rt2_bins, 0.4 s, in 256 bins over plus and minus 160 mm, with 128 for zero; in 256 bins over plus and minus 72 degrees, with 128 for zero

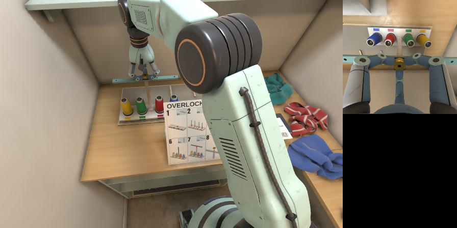R 563 248 267, -1 1 -100, 50 87 0, 21, tips 0 -19 132, 16 8 132, -16 8 132. Base. Camera 41 201 707, 58 -7 -81, -12 -99 0

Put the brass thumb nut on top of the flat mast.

0 128 128 127 128 128 129 245 128 127 128 128 129 128 126 129 130 128 128 128
